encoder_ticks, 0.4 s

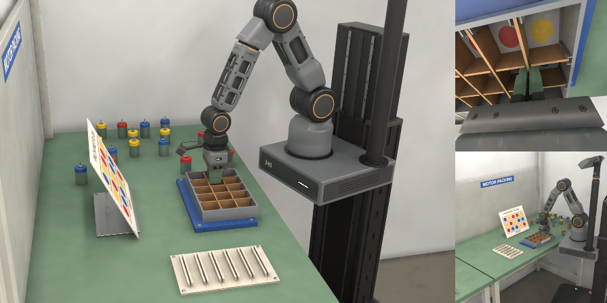R joints 7 23 132 0 25 11, 388 -42 45, 0 0 -100, -32 -95 0, 2. Torso joints 487. Base. Camera 1177 1202 770, -51 -76 -40, -84 54 3
2132,2314,3549,2048,2328,2176,2,487,0,0,2048

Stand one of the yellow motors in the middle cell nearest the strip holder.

2133,2317,3550,2050,2325,2173,18,487,0,0,2048
